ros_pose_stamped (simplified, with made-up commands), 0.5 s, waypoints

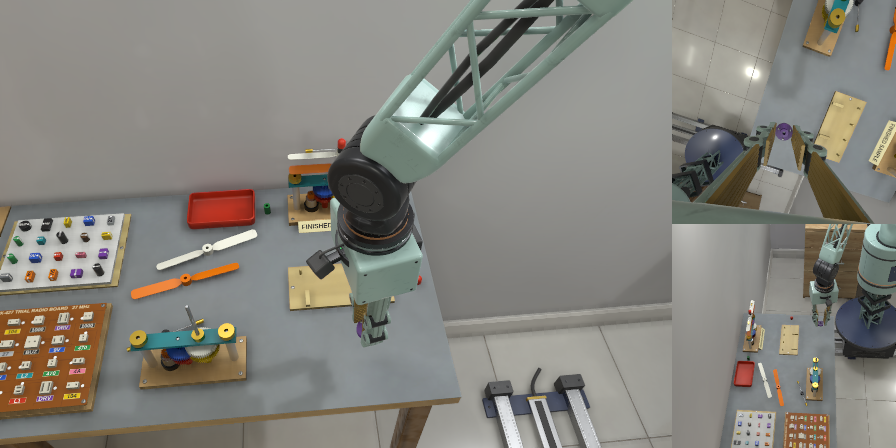R 317 -634 134, -2 0 -100, -33 -94 0, 31. Base. Camera 600 -331 879, -37 -51 -78, -81 58 1
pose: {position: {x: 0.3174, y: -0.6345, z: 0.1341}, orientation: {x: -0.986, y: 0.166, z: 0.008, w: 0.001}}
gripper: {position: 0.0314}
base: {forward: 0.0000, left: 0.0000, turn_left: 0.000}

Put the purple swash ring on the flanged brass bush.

pose: {position: {x: 0.4636, y: -0.7356, z: 0.2122}, orientation: {x: -0.973, y: 0.230, z: 0.001, w: 0.000}}
gripper: {position: 0.0000}
